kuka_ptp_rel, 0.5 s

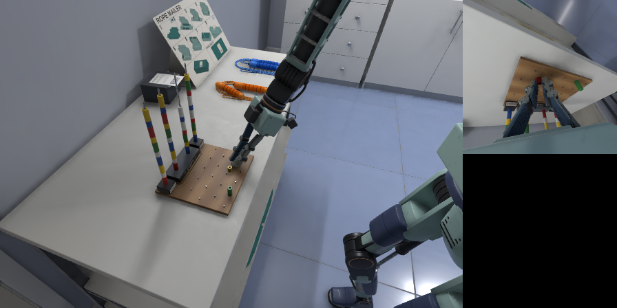R joints 35 54 1 107 84 26 -140, 534 -194 817, 46 23 -86, -44 90 1, 12. Torso joints 421. Camera 482 362 1379, 9 -71 -70, -99 -11 -1

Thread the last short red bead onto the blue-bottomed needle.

PTP_REL {A1 -4.14, A2 -10.18, A3 -3.69, A4 3.31, A5 -8.09, A6 1.77, A7 15.48}
GRIP(9.4)
